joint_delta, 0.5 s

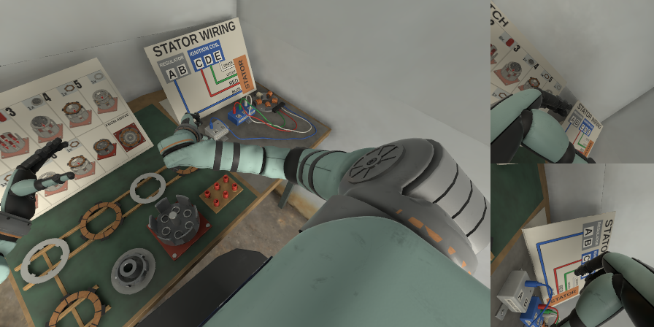R joints 32 29 -40 100 13 -122 77, 514 -276 126, 9 -73 -68, 95 -13 27, 61, tips 13 -11 103, 13 89 104, 6 37 62. L joints 35 51 -49 111 55 6 99, 470 44 286, -4 -98 17, -99 6 10, 81, tips 13 10 103, 18 -89 104, 3 -89 105. Torso joints 297. Base. Camera 86 -48 633, 40 -39 -83, -65 -76 5

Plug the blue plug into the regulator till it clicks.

done
